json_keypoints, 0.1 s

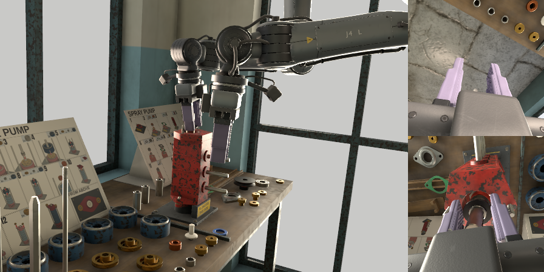R 295 -97 272, -14 -10 -99, 29 95 -14, 41. L 200 276 277, 6 7 -100, -7 -99 -7, 36. Base. Camera 174 1028 452, 8 -98 -18, -99 -9 7
{"right": {"points": [312.3, -85.1, 390.5, 286.7, -125.7, 276.4, 304.3, -68.1, 268.2]}, "left": {"points": [193.5, 267.5, 396.2, 198.3, 248.1, 274.6, 202.1, 303.9, 278.8]}, "base": [0.0, 0.0, 0.000]}

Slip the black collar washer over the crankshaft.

{"right": {"points": [311.4, -85.9, 386.5, 287.0, -123.7, 272.0, 302.8, -71.8, 264.6]}, "left": {"points": [193.1, 267.0, 395.9, 197.8, 247.5, 274.3, 201.7, 303.4, 278.5]}, "base": [0.0, 0.1, 0.000]}
